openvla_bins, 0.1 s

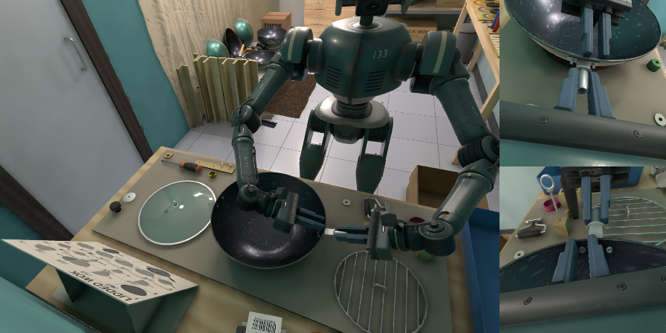R 192 156 742, 94 33 -4, -25 63 -73, 15. L 244 178 709, -78 11 61, 40 -66 63, 14. Base. Camera 748, -10 -71 -69

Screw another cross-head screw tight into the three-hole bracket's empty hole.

129 128 129 96 112 125 35 128 128 128 128 128 128 0 128 128 128
